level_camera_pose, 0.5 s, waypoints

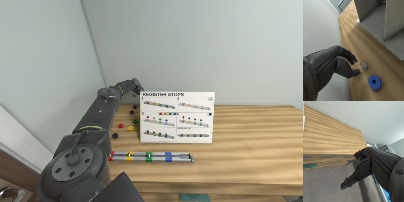R 480 237 -30, 0 100 0, 71 0 70, 81, tips 13 -10 103, 18 89 104, 3 90 105, -11 90 102, -24 88 86. L -31 488 652, 0 100 0, -100 0 -7, 22, tips 12 -22 105, 20 -56 105, 6 -57 105, -8 -34 56, -18 -33 50. Base. Camera 549, 0 57 82, 100 0 0
R620559242500600500571500570081t500500500i500500500m500500500r500500500l500500500 L492622413500600500400500493022t500500500i500500500m500500500r500500500l500500500 B500500500

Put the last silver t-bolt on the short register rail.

L493622413500600500400500493022
